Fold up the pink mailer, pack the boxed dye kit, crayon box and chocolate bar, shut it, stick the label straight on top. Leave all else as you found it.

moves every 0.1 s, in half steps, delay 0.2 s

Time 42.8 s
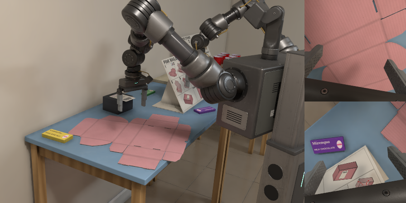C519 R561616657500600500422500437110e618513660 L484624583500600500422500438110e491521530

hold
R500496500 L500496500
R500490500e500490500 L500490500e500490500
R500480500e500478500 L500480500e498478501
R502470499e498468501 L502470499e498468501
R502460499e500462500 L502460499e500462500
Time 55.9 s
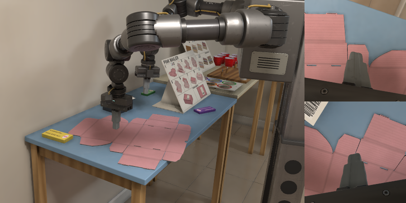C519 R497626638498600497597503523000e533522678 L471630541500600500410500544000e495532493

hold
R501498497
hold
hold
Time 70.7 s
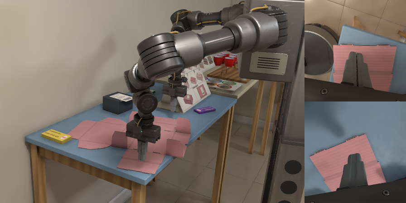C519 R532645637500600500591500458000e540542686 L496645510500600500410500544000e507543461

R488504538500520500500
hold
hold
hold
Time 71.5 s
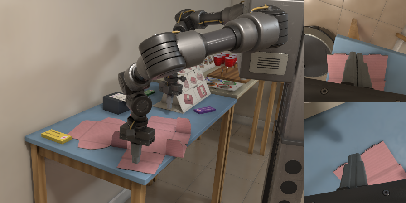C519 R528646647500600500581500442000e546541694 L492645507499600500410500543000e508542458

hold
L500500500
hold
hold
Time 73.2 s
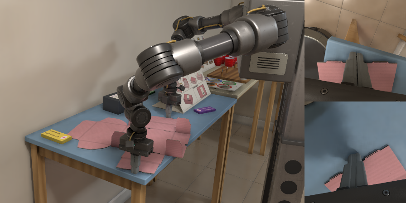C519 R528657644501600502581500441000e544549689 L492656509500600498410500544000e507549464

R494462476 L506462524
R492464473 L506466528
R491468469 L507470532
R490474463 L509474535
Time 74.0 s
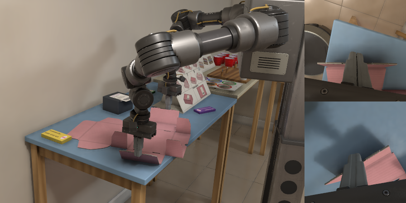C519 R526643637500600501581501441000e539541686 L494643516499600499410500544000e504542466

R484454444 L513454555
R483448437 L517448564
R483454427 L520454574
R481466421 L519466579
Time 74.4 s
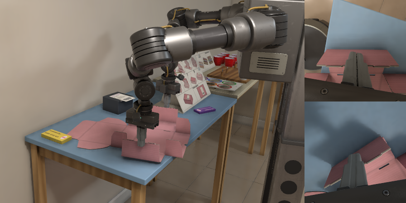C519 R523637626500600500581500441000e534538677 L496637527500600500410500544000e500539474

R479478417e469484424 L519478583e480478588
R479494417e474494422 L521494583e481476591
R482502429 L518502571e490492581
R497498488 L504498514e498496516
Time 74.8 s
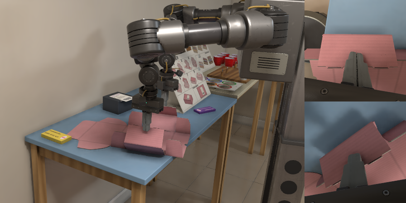C519 R519630610500600500581500441000e527534663 L501630543500600500410500544000e496535489

R512490547 L488492453e505490447
R521492583 L481492417e512488412
R524496590 L478494409e517490409
R522492591 L478492409e521488410
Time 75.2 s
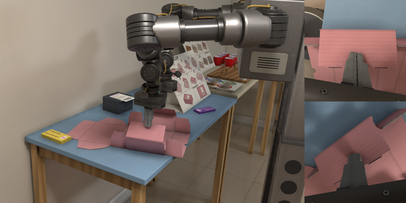C519 R518629606500600500581500441000e526533660 L501629547500600500410500544000e495533493

R522484584 L481482417e524478415
R522464560 L492464436
R522448530500498500524 L505448461500504500508
R525466472499490498500 L530466493499530503500
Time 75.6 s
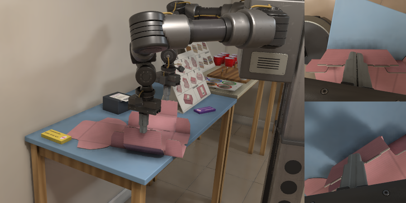C519 R523627625500600500581500441000e533530678 L497627528500600500410500544000e499530474

R526494421499482494540 L551494517496556506513
R526510395499480494532 L559510531494570507500
R524512391498478495540e458516400 L560512533496572506506
R528512394498478495527e465516402 L563510534496572506500
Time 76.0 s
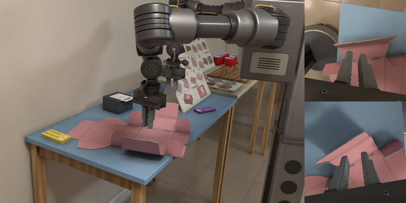C519 R528620621501600499585498447029e532526676 L503620525497600500422498562013e500525471

R530510395498478495536e472518401 L564508535497572508506e478500575
R531512392498478495500e478518396 L566510536497574508500e479504586
R527514397496478495525e484518400 L564510535496572506507e486506593
R523538409498480495500e494536411 L560516533496572506500e491514600
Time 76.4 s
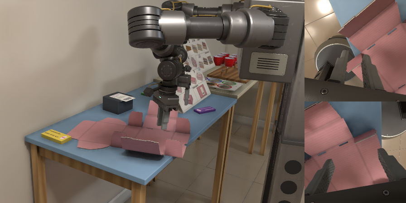C519 R534623598506600498592494461085e524530654 L516622532492600500465497594025e496527485

R517562429498486496500e501554428 L550520528496566506500e494510596
R510586458497492499500e507568456 L536548521497544503500e501536567
R503594488 L520568511
R500564500 L511550504500502500500
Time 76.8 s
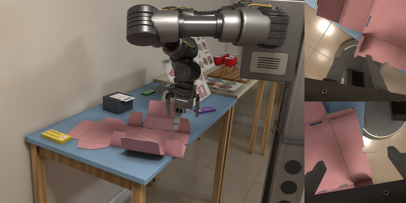C519 R539631578510599498596490474110e522537634 L528626539487599503517500599032e494529506

R498522501500500500500 L502518499
hold
hold
hold
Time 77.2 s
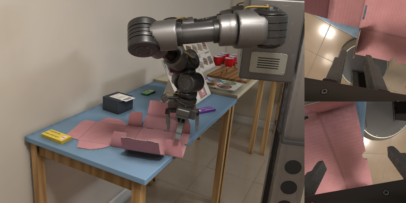C519 R539644576510599498596489476110e524547632 L531635541487599503524501597032e495538509

hold
hold
R498500501
hold
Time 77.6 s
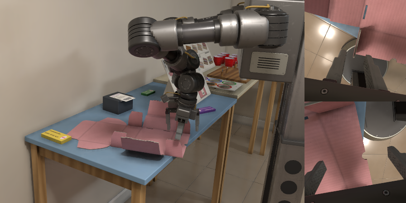C519 R539644577510599498596490476110e524547632 L531635541486599503524500597032e495538509

hold
hold
R501534502 L499512503500500500494
R499564503 L499524503
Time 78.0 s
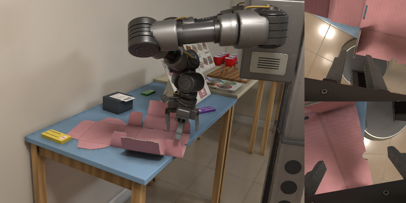C519 R539644577510599498596490476110e524547632 L531635540486599503524500597032e495538509

R498560501 L500530500
R500536500 L498528501
R502524499 L500528500
R500520500 L500526500
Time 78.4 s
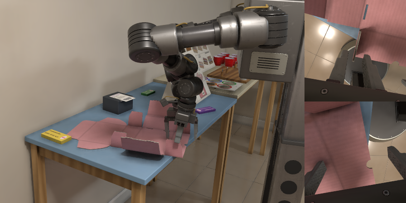C519 R539654577510599498596489476110e526554631 L531640541487599503524500597026e495542508

R500518500 L500518500
hold
hold
L496500500500500500474
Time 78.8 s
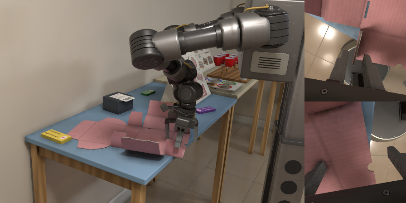C519 R539656577507600498597492476109e526556631 L531644541486599503524501597026e496547506

hold
hold
hold
hold
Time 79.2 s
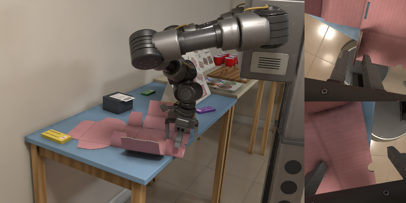C519 R539656577507600498597493476109e526556630 L531644541486599503524501597018e496547506

hold
L497500497498500496500
L490496498495500485500
L485492500492500471500
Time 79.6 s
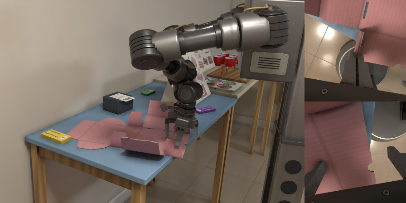C519 R539656577507600498597493476109e526556630 L531644541486599504524500597002e496547506

L480490500489500465500
L478490501489500465500
L477492502489500465500
L475494502490500463500
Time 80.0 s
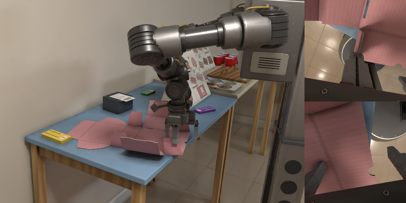C519 R539656577506600498597493475109e526556630 L528642542507600498524500597002e496543499

L475496502491500465500
L475500502489500465500
L471502504490500467500
L467506506492500473500e498504545
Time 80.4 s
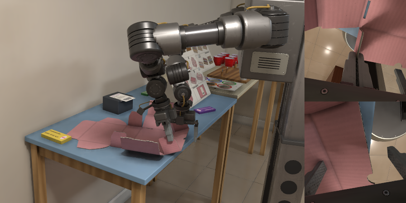C519 R539656577506600498597493475109e526556630 L524640543533594492524499597002e495540498

L461510506494500487500
L454516509
L450522511
L448528512
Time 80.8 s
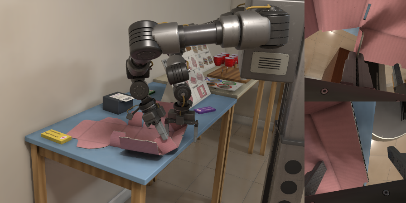C519 R538656577506600498597494475110e526556630 L519639544551585487525500597002e495540506

L449534509501498508500
L453538508
L459542507
R504512500 L466542506
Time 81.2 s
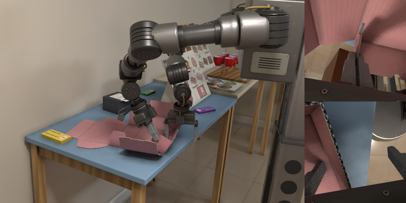C519 R538656577506600498597494475110e526556630 L511642546552585488524499597002e495541512

R504502500 L477534503
R503494501499500492460
R491494504498500496460e497488503
R476498506501500502460
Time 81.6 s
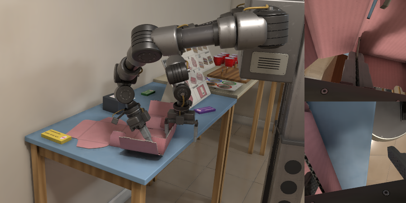C519 R538656577507600498597493476110e526556630 L505646548551585488524500597002e496545518

R468502507502500505460
R466504508501500508460
R465506509501500508460
R466506508501500508460
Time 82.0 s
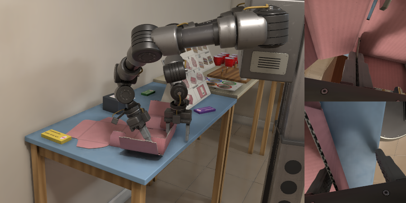C519 R534655578505600499597495476062e526554631 L505646548550585488524500597002e497545518

R480502504502500505468
R492500501
hold
R499502498500500500495
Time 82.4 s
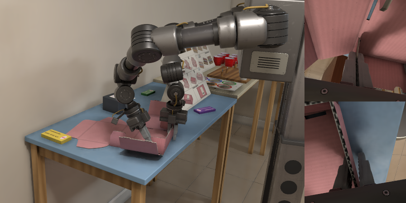C519 R528656580500600500597500476009e526554631 L505647548551585488524500597002e497545518

hold
L497506499
hold
hold
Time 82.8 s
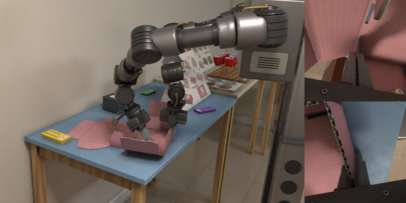C519 R528656580498600501597502476003e526554630 L505648547551585488524500597002e497545518

hold
R500500489498504496500 L489506494501506506500
R497500479498510496500 L480506489501512506500
R494500467498516496500 L470506482502518505500
R494500461498522496500 L467506480502522505500e501504513
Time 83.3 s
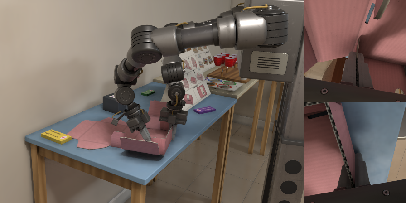C519 R528656579498600501597502475003e526554630 L505648547550585487525500597002e497545518

R492502458498522496500 L464506479501522506500e504506514
R493502464498518496500 L469506483501520506500
R495500474498512496500 L477506488502514505500
R497500484498508496500 L483506492502510505514
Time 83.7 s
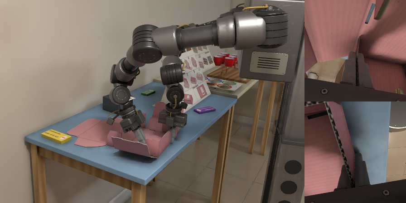C519 R527656571499600501592502461003e527556623 L499648543548585480539500592002e498546523

R499502492
L493506499
hold
L498494501501500502520
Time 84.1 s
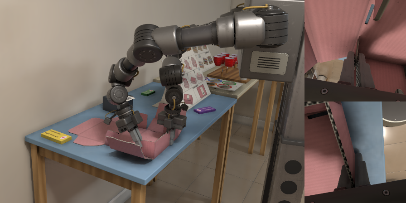C519 R526656567499600501589501455003e527556619 L496648541546586477546500589013e498546526

L499460503
L497428503499496503519
L486434508495476509500
L473460514491454515510
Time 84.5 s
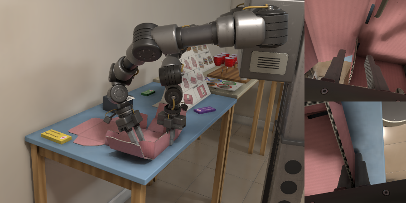C519 R526656567500600500589500455003e527556620 L496645541545586477546500589036e497543523

L464482518489440520500
L458494523488432523510
L457500526489430525500
L456500524489432525511
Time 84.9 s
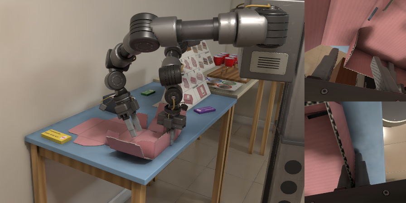C519 R526656567500600500589500455003e527556620 L491635544541590485518509598059e495536516

L453498523489432525500
L453500523488430523510
L453500523488430523500
L453500523487430525510
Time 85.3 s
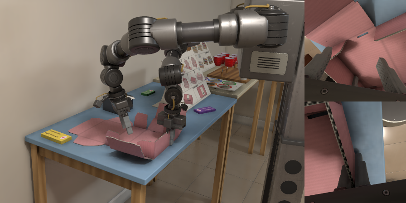C519 R526656567500600500589500455003e527556620 L481635549529596495465515593080e495538512

L452498521487430525500e499494513
L458498519488436523500e501486522
L472498510494460516500
L489500505
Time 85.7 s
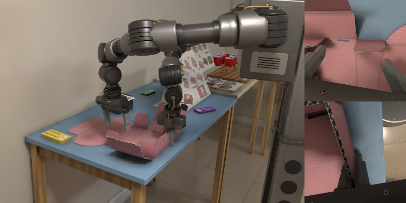C519 R526656567500600500589500455003e527557620 L471635554514599497422513561100e495539513

hold
L500500500500500500500
hold
L500504500
